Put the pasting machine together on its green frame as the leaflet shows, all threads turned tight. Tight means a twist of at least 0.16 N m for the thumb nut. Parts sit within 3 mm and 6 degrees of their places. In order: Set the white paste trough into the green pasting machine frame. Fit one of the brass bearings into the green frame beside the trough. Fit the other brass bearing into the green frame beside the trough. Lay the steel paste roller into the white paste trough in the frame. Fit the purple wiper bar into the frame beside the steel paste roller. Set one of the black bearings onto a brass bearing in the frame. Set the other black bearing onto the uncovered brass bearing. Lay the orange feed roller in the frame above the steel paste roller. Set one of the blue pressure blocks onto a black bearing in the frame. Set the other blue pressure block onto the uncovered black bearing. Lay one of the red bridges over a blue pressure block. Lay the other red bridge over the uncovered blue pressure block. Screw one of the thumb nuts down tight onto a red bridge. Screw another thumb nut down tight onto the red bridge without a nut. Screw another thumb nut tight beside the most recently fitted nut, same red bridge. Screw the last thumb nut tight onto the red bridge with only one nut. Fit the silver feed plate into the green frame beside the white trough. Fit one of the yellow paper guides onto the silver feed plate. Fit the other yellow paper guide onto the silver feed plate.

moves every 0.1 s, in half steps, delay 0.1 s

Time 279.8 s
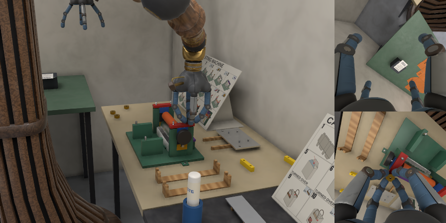C521 R525616527500600500503500600020t500481678i519500679m500520679r480500679e499510433 L383559732500600500531500405195t500610679i610500679m500390679r390500679e475470691

R499498498500604500500
R499498498500604500500
R499498498499604498500
R497498497499602498500e454570514
R497498497499600498500
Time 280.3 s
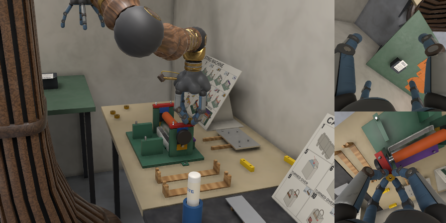C521 R525616528499600500580500560020t500481678i519500679m500520679r480500679e485530432 L383559732500600500531500405195t500610679i610500679m500390679r390500679e475470691

R499498496499578498500
R499498496500552500500
R497498497500540500500
R497498497499536498500e489520512
R499498498499528498500i471503481m496472482
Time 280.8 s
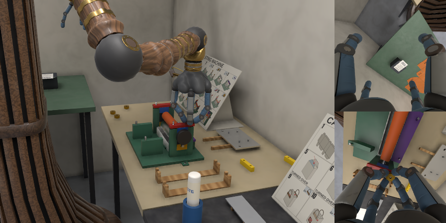C521 R525616528500600500599500486020t500481678i520498679m502520678r481501679e474545436 L383559732500600500531500405195t500610679i610500679m500390679r390500679e475470691

R499498498500518500500
R497496497500512500500i471506481m493472482r528497481
R499498498500496500500
Ri471508481m492472482r528495482
hold
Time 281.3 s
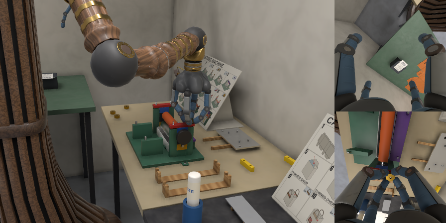C521 R525616528500600500596500472020t500481678i520497679m503520678r481503678e472547437 L383559732500600500531500405195t500610679i610500679m500390679r390500679e475470691

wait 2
Rt500511494i482504490m496482490r518497490
Rt500502499i497501499m499497499r503500499
Rt500499500i501500500m500501500r499500500
Rt500499500i501500500m500501500r499500500
Rt500499499i501500499m500501499r499500499
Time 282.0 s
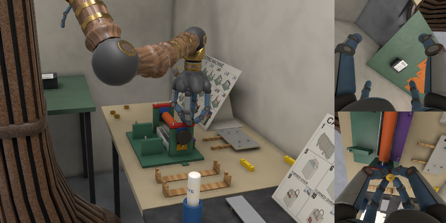C521 R525616528500600500596500474024t500478679i522497680m503522679r479502679e472546437 L383559732500600500531500405195t500610679i610500679m500390679r390500679e475470691

Rt500498499i502500499m499502499r498500499
Rt500495499i505501499m498505499r495499499
Rt500496500i505502499m498504500r495499500
Ri503502501m498503501
Ri501502501m499501501r499499501
Rt500500501
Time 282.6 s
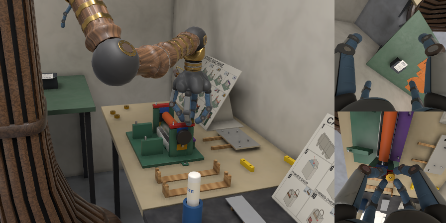C521 R525616527500600500596500474034t500473678i528499679m501527679r473501679e472546437 L383559732500600500531500405195t500610679i610500679m500390679r390500679e475470691

hold
R497498500
R497492500
R497478500
R496460501500498500500
R486454512500492500500t500496500i503500500m499504500r496500500
R471466531500482500500
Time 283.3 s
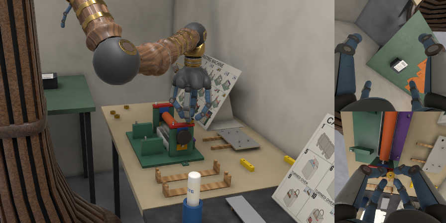C521 R524611528500600500597500474034t500473679i527500679m501527679r473500679e473546437 L383559732500600500531500405195t500610679i610500679m500390679r390500679e475470691

R457482545500472500500
R448492556500466500500m500501500e538496525
R447496560500464500500e542496532
R444500560500464500500e542500538
R444500560500464500500
